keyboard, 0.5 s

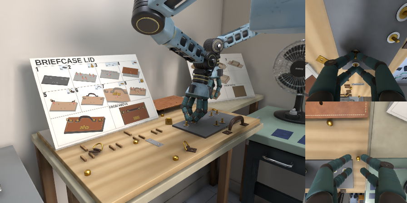R 267 220 948, 0 100 0, 75 0 67, 20, tips 19 -18 131, 19 18 131, -19 18 131, -19 -18 131. L 146 264 748, -22 95 -20, 66 0 -75, 1, tips 18 8 130, 19 -9 132, -19 -6 130, -19 5 130. Base. Camera 314, 0 26 97, 100 1 0

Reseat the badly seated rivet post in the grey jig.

L> a1 f1 s2 i3 l3 x1 index -1 1 -1
